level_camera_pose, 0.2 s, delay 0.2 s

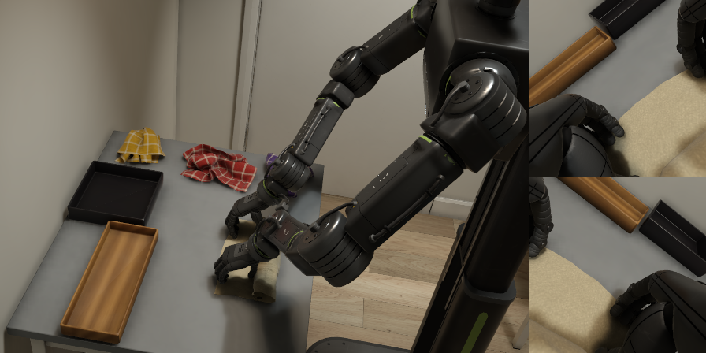R 69 1096 1125, 7 99 -13, -99 9 14, 35, tips 12 16 104, 18 63 105, 3 63 105, -11 64 102, -23 65 92. L 57 1096 1002, 9 99 11, 99 -7 -14, 42, tips 13 -12 104, 18 -67 105, 3 -66 105, -10 -67 102, -23 -69 92. Base. Camera 1111, 7 63 77, 99 -11 0
R517774531507599487401509514035t500500500i500500500m500500500r500500500l500500500 L514774500509599511599493486042t500500500i500500500m500500500r500500500l500500500 B500500500

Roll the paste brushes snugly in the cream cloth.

R519774531506599486401508514046t500495500i500504500m500510501r500504500l500504500 L515774500509599511599492486050t500503500i500497500m500492501r500497500l500497500
